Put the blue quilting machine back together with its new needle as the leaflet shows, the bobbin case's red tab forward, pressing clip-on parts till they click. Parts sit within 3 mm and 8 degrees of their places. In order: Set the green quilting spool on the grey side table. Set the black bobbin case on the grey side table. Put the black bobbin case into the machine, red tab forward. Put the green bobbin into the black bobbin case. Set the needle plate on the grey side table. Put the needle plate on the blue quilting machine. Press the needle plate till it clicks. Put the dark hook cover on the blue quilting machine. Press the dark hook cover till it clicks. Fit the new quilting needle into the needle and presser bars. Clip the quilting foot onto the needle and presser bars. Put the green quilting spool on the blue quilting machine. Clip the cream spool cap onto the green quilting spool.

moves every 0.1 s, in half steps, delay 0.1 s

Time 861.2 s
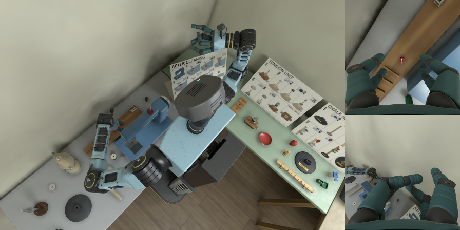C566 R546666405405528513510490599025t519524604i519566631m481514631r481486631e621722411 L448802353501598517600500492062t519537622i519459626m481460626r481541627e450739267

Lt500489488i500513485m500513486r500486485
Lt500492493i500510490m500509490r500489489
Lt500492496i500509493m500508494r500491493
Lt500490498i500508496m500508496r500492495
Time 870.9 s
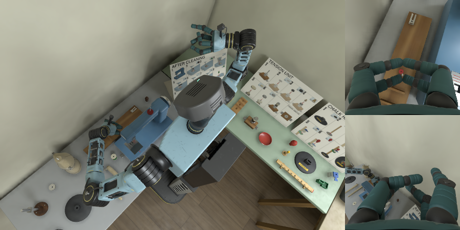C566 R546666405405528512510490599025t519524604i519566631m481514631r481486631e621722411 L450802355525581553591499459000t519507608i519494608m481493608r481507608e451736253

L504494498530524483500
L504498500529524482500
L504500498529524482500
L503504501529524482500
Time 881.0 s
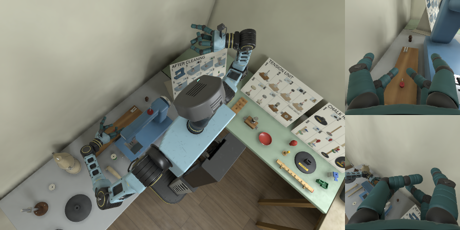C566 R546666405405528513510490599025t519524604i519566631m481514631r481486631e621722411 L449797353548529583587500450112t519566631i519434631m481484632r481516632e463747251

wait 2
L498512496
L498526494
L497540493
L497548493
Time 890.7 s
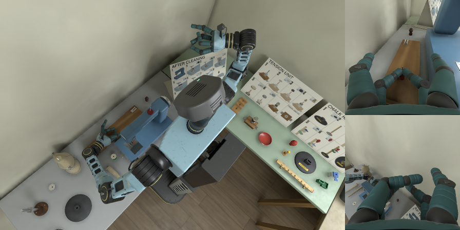C566 R546666405405528513510490599025t519524604i519566631m481514631r481486631e621722411 L448807352548529583587500450112t519566631i519434631m481493630r481506630e465750257

L501488497
L502486499
L502484499
L502484499
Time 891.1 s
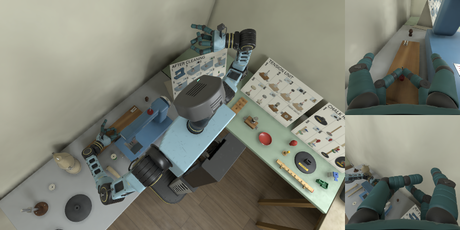C566 R546666405405528513510490599025t519524604i519566631m481514631r481486631e621722411 L448805352548529583587500450112t519566631i519434631m481493630r481506630e465750256

L499482498
hold
hold
L501496497
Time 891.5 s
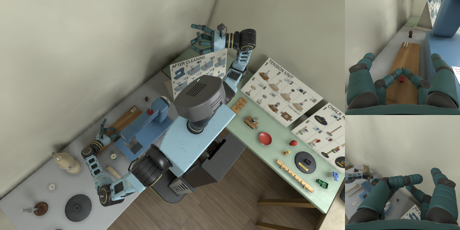C566 R546666405405528513510490599025t519524604i519566631m481514631r481486631e621722411 L448803352547529583587500450112t519566631i519434631m481493630r481506630e464749254

hold
hold
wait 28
Le508508503
Le516514507
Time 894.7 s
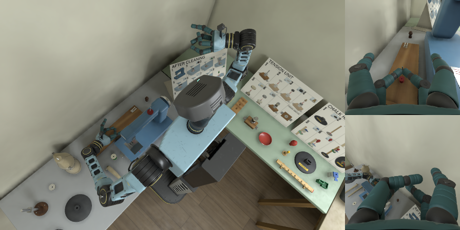C566 R546666405405528513510490599025t519524604i519566631m481514631r481486631e621722411 L448803352548529583587500450112t519566631i519434631m481493630r481506630e465749254

L502488499
L502472499
L498464494496496502500
L491464489491492506500
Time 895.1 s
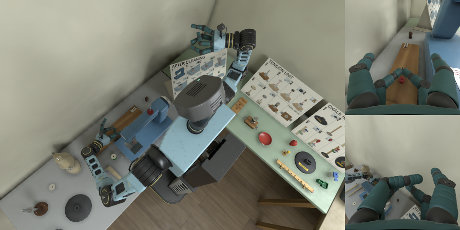C566 R546666405405528513510490599025t519524604i519566631m481514631r481486631e621722411 L448801352548529583587500450112t519566631i519434631m481493630r481506630e466750254

L485474478486486508500
L482482473482482509500
L482490466478478509500
L483494464478476509500
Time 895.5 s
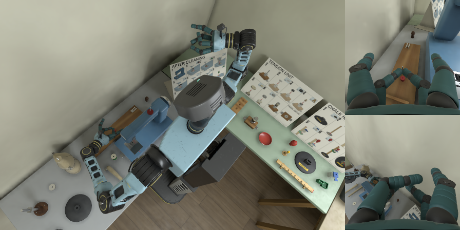C566 R546666405405528512510490599025t519524604i519566631m481514631r481486631e621722411 L446797349541536584590500456112t519566631i519434631m481493630r481506630e465746247

L485496458478476509500
L488496455478476509500
L491496452479476506500
L494496448479474506500
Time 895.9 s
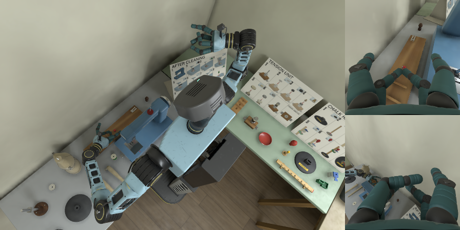C566 R546666405405528512510490599025t519524604i519566631m481514631r481486631e621722411 L443796343528549583595499468112t519566631i519434631m481493630r481506630e464739237

L499496444480474504500
L505496438480472504500
L513498432482472503500
L522498426484470502500
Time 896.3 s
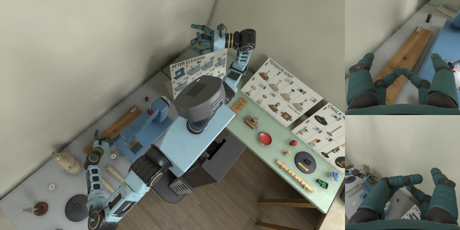C566 R546666405405528512510490599025t519524604i519566631m481514631r481486631e621722411 L442796335514559579599499483112t519566631i519434631m481493630r481506630e461728229

L531496423487468501500
L540496419492468501500
L555494422497468499500e449376527
L564490429504470498500e449400540
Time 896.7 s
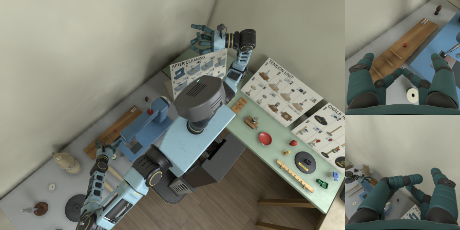C566 R546666405405528513510490599025t519524604i519566631m481514631r481486631e621722411 L446796321498566575600500503112t519566631i519434631m481493630r481506630e454704226

L571486436509470501500
L573484446513470501500
L573486457517470504500
L571488469519470505500
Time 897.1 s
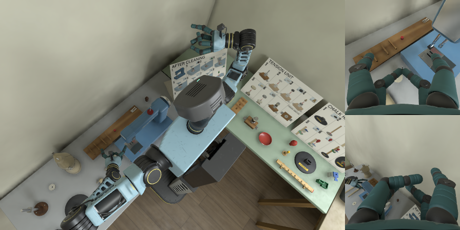C566 R546666405405528513510490599025t519524604i519566631m481514631r481486631e621722411 L456794312487563576598499517112t519566631i519434631m481493630r481506629e449695230

L555492482516478507500
L533494491510486504500
hold
hold
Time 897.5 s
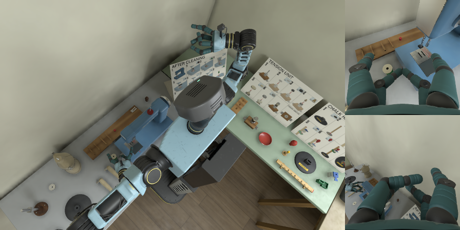C566 R546665404405528513510490599025t519524604i519566631m481514631r481486631e621722411 L465793308475556579595500531112t519566631i519434631m481493630r481506629e453701226

hold
hold
L502500499
hold
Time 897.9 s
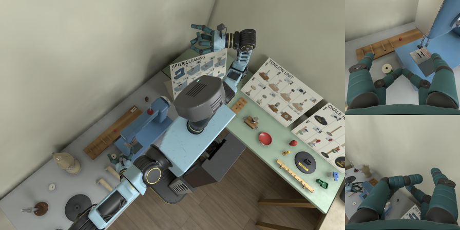C566 R546666405405528513510490599025t519524604i519566631m481514631r481486631e621722411 L465792308474556579595500531112t519566631i519434631m481493630r481506629e454701226

hold
L499500503 B499500500
L498500505 B498501500
L499500507 B497502500
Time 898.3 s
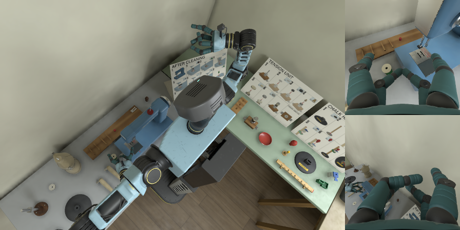C566 R546666405405528513510490599025t519524604i519566631m481514631r481486631e621722411 L465793308474556579595500531112t519566631i519434631m481493630r481506629e454701226

L499500507 B496503500
L497500510 B495503500
L495498513 B494503500
L494498517 B493503500
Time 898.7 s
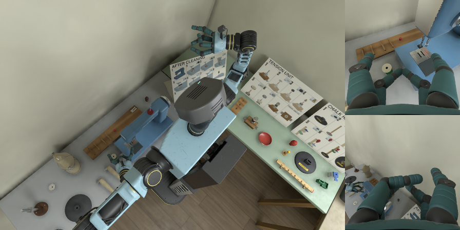C566 R547666402405528513510490599025t519524604i519566631m481514631r481486631e621722409 L465793308474556579595500531112t519566631i519434631m481493630r481506629e455703222

L494498522 B492504500
L494498522 B491505500
L492500523 B490505500
L491500525 B490506500
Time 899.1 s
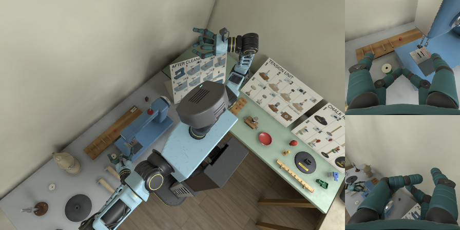C566 R548666399405528512510490599025t519524604i519566631m481514631r481486631e623722405 L465792308474556579595500531112t519566631i519434631m481493630r481506629e458705218

L490500528 B489506500
L491500530 B488506500
L489498532 B487506500
L490498534 B487507500
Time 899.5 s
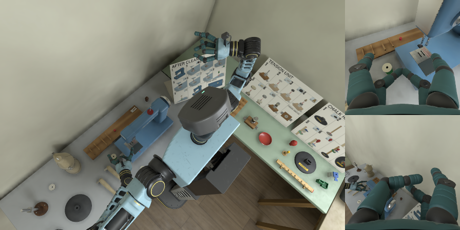C566 R550666393405528512510490599025t519524604i519566631m481514631r481486631e625722400 L465793307474556579595500531112t519566631i519434631m481493630r481506629e463709211

L489498537 B487508500
L487500538 B486508500
L487500538 B485508500
L486498540 B485508500
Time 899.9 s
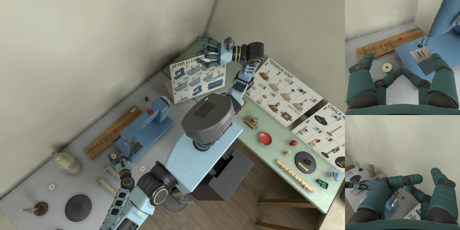C566 R552666388405528513510490599025t519524604i519566631m481514631r481486631e626722395 L465793307474556579595500531112t519566631i519434631m481493630r481506629e466714206

L488498539 B485508500
L487498542 B484508500
L487500542 B484509500
L487498542 B484509500
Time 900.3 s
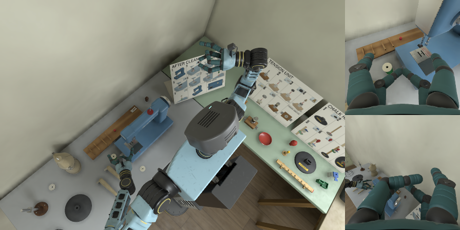C566 R554666381405528513510490599025t519524604i519566631m481514631r481486631e628722389 L465793307474556579595500532112t519566631i519434631m481493630r481506629e470720201

L485498543 B484509500
L485498543 B484508500
L488498544 B484509500
L487498542 B484509500
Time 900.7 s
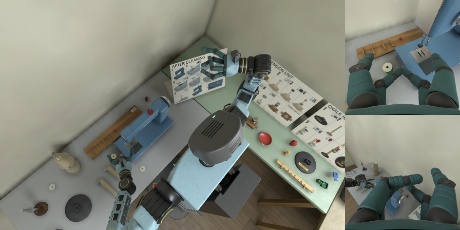C566 R556665374405528513510490599025t519524604i519566631m481514631r481486631e631722382 L465793307474556579595500531112t519566631i519434631m481493630r481506629e472725197

L485500543 B484509500
L486498540 B485508500
L486500540 B485508500
L489498541e478512535 B485508500
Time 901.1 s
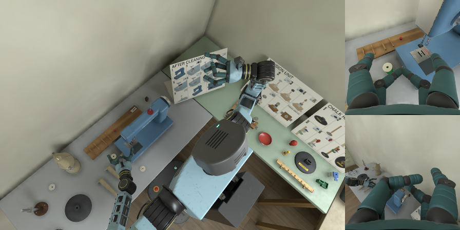C566 R559665367405528513510490599025t519524604i519566631m481514631r481486631e633722374 L465793307474556579595500531112t519566631i519434631m481493630r481506629e473730194

L488498539e469504541 B486507500
L487498538e462496544 B486507500
L488498535e462492544 B487507500
L488498533e463490543 B487507500
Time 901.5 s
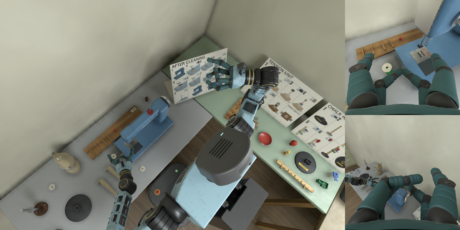C566 R561666361405528513510490599025t519524604i519566631m481514631r481486631e635722368 L465793307474555579595500532112t519566631i519434631m481493630r481506629e471731194

L489498531e465488542 B488507500
L488500529e467486541 B488506500
L490498528e470486538 B490506500
L491498525e472486537 B490505500
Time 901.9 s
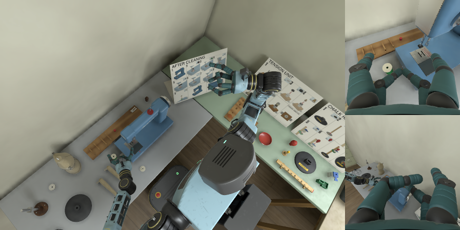C566 R562666355405528513510490599025t519524604i519566631m481514631r481486631e637722363 L465793307474555579595500531112t519566631i519434631m481493630r481506629e467730195

L493498525e475488534 B491505500
L494500522e479488532 B492504500
L494498517e482488529 B493504500
L494500517e485490526 B494504500
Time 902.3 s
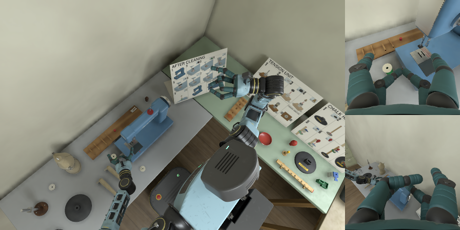C566 R564666352405528513510490599025t519524604i519566631m481514631r481486631e638722359 L465793308474555579595500531112t519566631i519434631m481493630r481506629e464728197

L495498515e486490523 B495503500
L496500510e488492518 B496502500
L497498508e491492515 B496502500
L500498506
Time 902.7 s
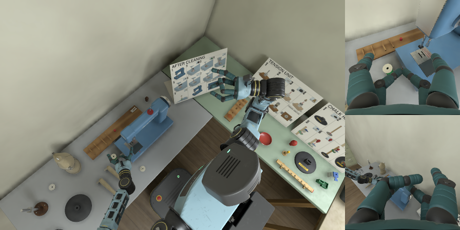C566 R564666349405528513510490599025t519524604i519566631m481514631r481486631e639722356 L464793308474556579595500531112t519566631i519434631m481493630r481506629e463727199

B498501500
hold
L500500500
hold
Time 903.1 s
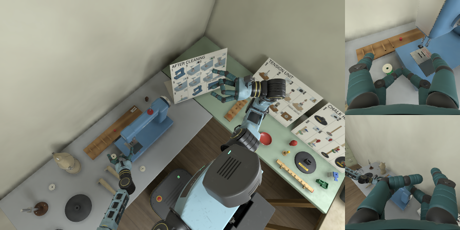C566 R565666349405528513510490599025t519524604i519566631m481514631r481486631e639722355 L465793308474556579595500531112t519566631i519434631m481493630r481506629e463726199

hold
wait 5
L522498506506492504500
L543498515513484505500
L555500525521478509500
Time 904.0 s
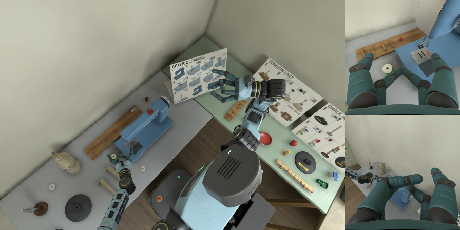C566 R565666349405528513510490599025t519524604i519566631m481514631r481486631e639722355 L466793308472554579594500533112t519566631i519434631m481494630r481506629e464728200

L556502531523476510500
L552506537524476512500
L548510543524476512500
L540512546522478511500
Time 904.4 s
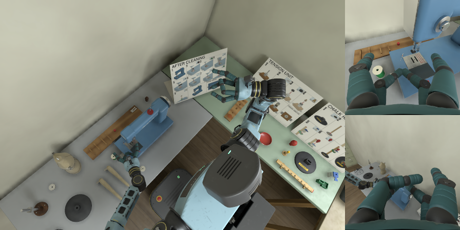C566 R565666349405528513510490599025t519524604i519566631m481514631r481486631e639722355 L473793313461545581590500543112t519566631i519434631m481495629r481505629e468737204

L534514547519480510500
L528512543516484508500
L522510538512488508500
L510508530509492505500
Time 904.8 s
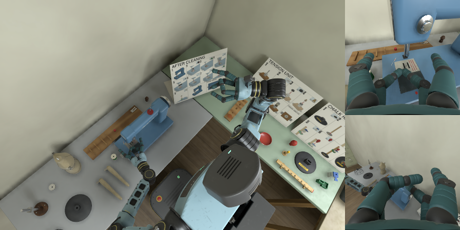C566 R565666349405528513510490599025t519524604i519566631m481514631r481486631e639722355 L479795321450533580585500553112t519566631i519434631m481494629r481506629e476747212

L498506527
L489504522
L488502518
L490500513e496496517
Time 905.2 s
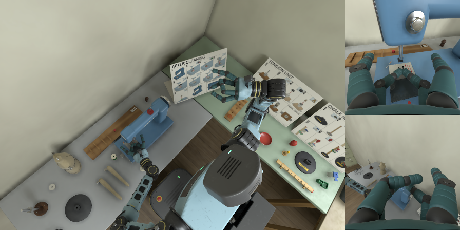C566 R565666349405528513510490599025t519524604i519566631m481514631r481486631e639722355 L479796326446529579583500556112t519566631i519434631m481494629r481506629e480750218

L492500507
L495500504
hold
hold
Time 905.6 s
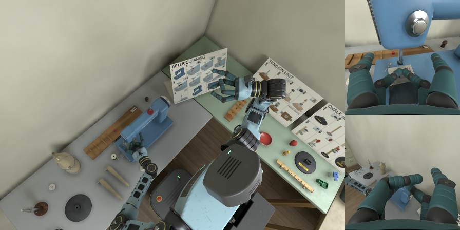C566 R565666349405528513510490599025t519524604i519566631m481514631r481486631e639722355 L478796328446529579583500556112t519566631i519434631m481494629r481506629e479750220

hold
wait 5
L510496481t500494501i500510501m500491502r500509502
L518494465t500498500i500502500m500442502r500559502
L525494451t500501500i500498500m500441502r500560502
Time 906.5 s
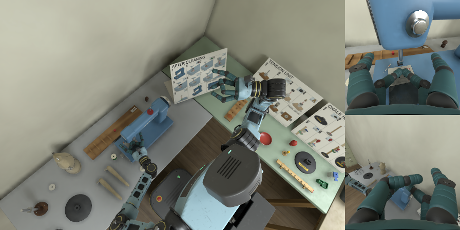C566 R565666349405528512510490599025t519524604i519566631m481514631r481486631e639722355 L478796328446529579583500556112t519565632i519436631m481493630r481506629e479750220

L521494446500502500500t500504499m500451498
L493496455496510500500
L457498468492522497500
L428500477490530496500
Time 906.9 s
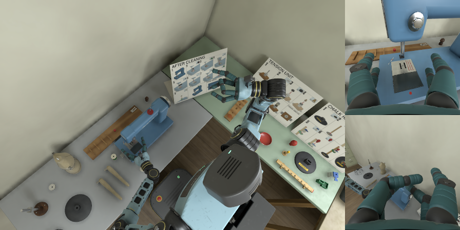C566 R565666349405528512510490599025t519524604i519566631m481514631r481486631e639722355 L480795320449530580584500554112t519566631i519434631m481436632r481564632e477747211

L414502481489534494500
L412502480487536495500
L412502480487536495500
L412500480487536495500
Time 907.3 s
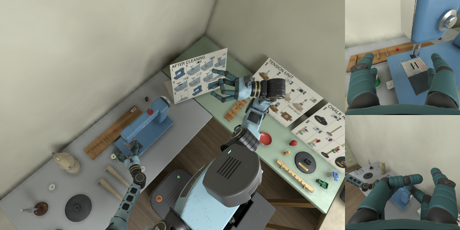C566 R565666349405528512510490599025t519524604i519566631m481514631r481486631e639722355 L467796317465537586593501538112t519566631i519434631m481434631r481566631e468737205

L417500482487534495500
L440500485490526496500
L466500490
hold
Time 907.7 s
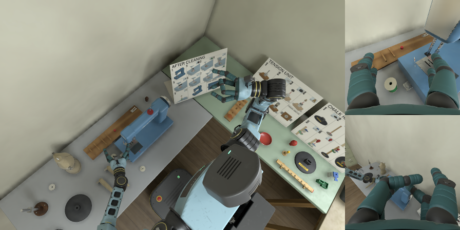C566 R565666349405528513510490599025t519524604i519566631m481514631r481486631e639722355 L456796315480543588598500522112t519566631i519434631m481434631r481566631e465732202

L497498497
hold
hold
Lt500490501
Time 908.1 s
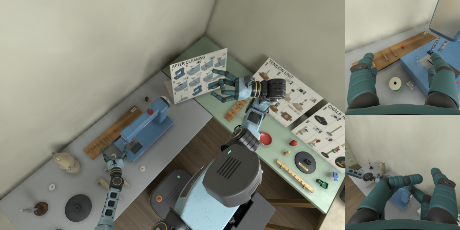C566 R565666349405528513510490599025t519524604i519566631m481514631r481486631e639722355 L455796315483544588598500519112t519566631i519434631m481434631r481566631e465731201

Lt500479504
Lt500475504
Lt500475501
Lt500481498
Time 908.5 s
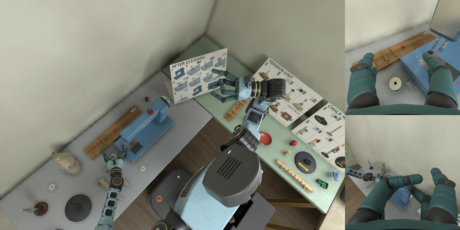C566 R565666349405528512510490599025t519524604i519566631m481514631r481486631e639722355 L455796315483544588598500519095t519545635i519434631m481434631r481566631e464731202

Lt500486496
hold
hold
hold
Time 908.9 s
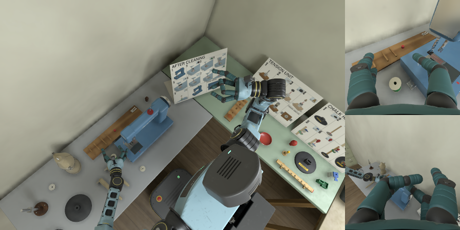C566 R565666349405528513510490599025t519524604i519566631m481514631r481486631e639722355 L455796315483544588598500519077t519527631i519434631m481434631r481566631e464731202

L493504516
L485508532
L480512547
L478514548
L484514535
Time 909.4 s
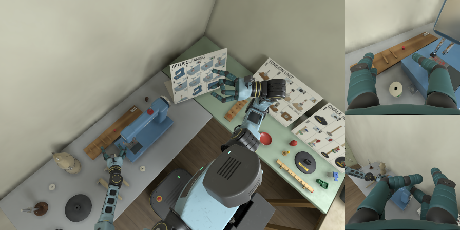C566 R565666349405528513510490599025t519524604i519566631m481514631r481486631e639722355 L453798318483544588598500519077t519527631i519434631m481434631r481566631e465732205

L490512519
hold
hold
L501500497
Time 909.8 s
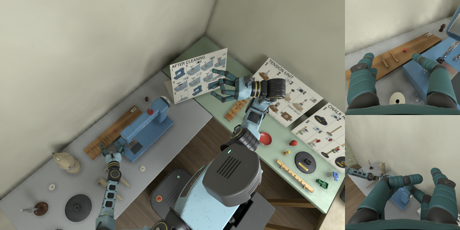C566 R565666349405528513510490599025t519524604i519566631m481514631r481486631e639722355 L451800323483544588598500519077t519527631i519434631m481434631r481566631e466735210

hold
hold
hold
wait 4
Lt500516500
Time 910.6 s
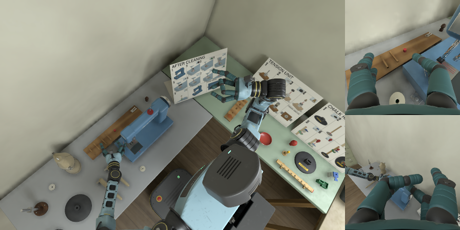C566 R565666349405528513510490599025t519524604i519566631m481514631r481486631e639722355 L451800323482544588598500519077t519527631i519434631m481434631r481566631e466735210

Lt500529500
Lt500522501
Lt500515501
Lt500511500
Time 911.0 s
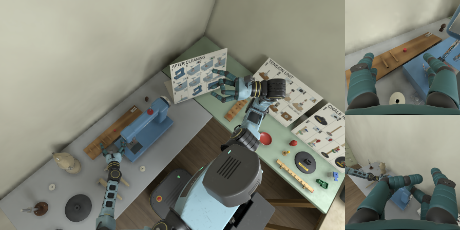C566 R565666349405528513510490599025t519524604i519566631m481514631r481486631e639722355 L451800323483544588598500519103t519552632i519434631m481434631r481566631e466735210

Lt500512499
Lt500511499
Lt500506499
hold
